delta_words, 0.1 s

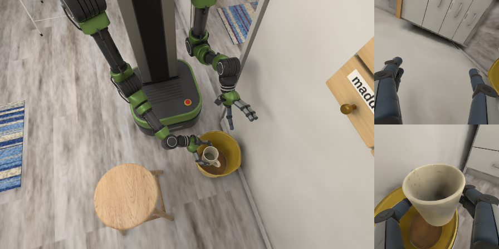R 132 1077 291, 78 39 -48, -50 -6 -86, 69, tips 0 -44 145, 12 41 147, -12 42 147. L 236 790 362, 39 26 -88, -36 93 11, 126, tips 0 75 145, 12 -74 147, -12 -74 147. Camera 1442, 1 91 41, 100 -1 0

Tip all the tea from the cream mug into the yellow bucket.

R right 1 down 1 away 1 tipaway 2 tipright 2 close 15t500527495i500477496m500477496 L right 0i500500500m500500500
